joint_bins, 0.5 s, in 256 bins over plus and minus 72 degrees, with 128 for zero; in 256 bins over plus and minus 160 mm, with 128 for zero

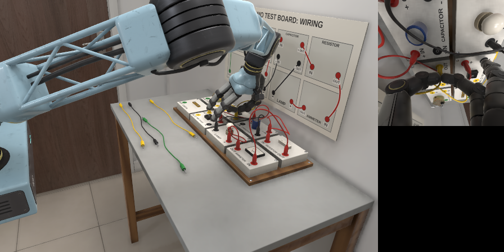R joints 34 68 70 80 133 -64 46, 842 114 76, -1 33 -94, -97 22 9, 0, tips 0 -13 159, 30 96 176, 0 9 161, -30 94 176. Torso joints 479. Camera 241 -652 503, 42 79 -46, 89 -46 0

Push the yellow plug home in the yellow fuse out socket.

128 129 127 128 127 129 128 0 128 128 128 128 128 128 128 128 128 128 128 128 128
